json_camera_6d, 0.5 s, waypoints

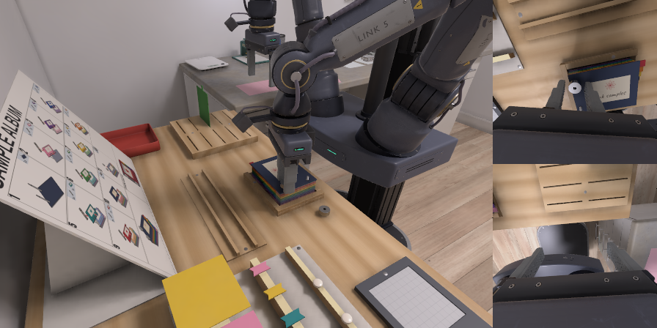R 44 -252 820, 2 83 56, -46 -49 74, 110. L 79 34 571, 3 83 56, -19 -55 82, 34. Base. Camera 413, -2 -83 -56
{"right": {"position": [0.044, -0.252, 0.820], "rotation": [-0.886, 0.277, -0.372, -0.463, -0.488, 0.740], "gripper": 0.110}, "left": {"position": [0.079, 0.034, 0.571], "rotation": [-0.982, 0.128, -0.139, -0.187, -0.546, 0.817], "gripper": 0.034}, "base": [0.000, 0.000, 0.000]}

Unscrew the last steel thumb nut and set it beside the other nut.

{"right": {"position": [0.044, -0.252, 0.820], "rotation": [-0.886, 0.276, -0.372, -0.463, -0.488, 0.740], "gripper": 0.110}, "left": {"position": [0.080, 0.034, 0.571], "rotation": [-0.996, 0.069, -0.061, -0.089, -0.556, 0.826], "gripper": 0.010}, "base": [0.000, 0.000, 0.000]}
